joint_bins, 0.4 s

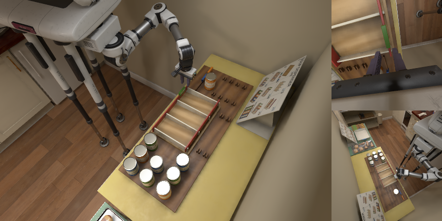R joints -77 101 85 126 78 87 51, 614 85 146, 0 0 -100, -98 19 0, 29. Torso joints 677. Base. Camera 905 -682 1093, -28 48 -83, 91 42 -6

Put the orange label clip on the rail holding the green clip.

113 119 135 92 139 133 180 66 129 128 128 128
